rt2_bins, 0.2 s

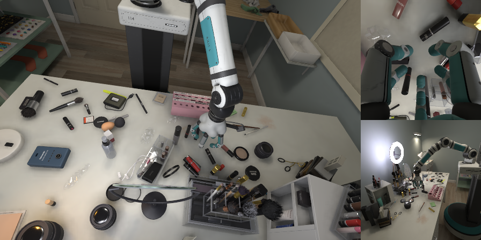R 624 333 89, 1 2 -100, 42 -91 -2, 55, tips 0 -35 147, 34 -11 146, 21 29 146, -21 29 146, -33 -11 147. Base. Camera 973 160 661, -60 9 -80, -4 99 14

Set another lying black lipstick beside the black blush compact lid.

0 135 135 115 128 128 128 167 128 128 128 128 128 128 128 128 128 128 128 128 128 128 128 128 128 128
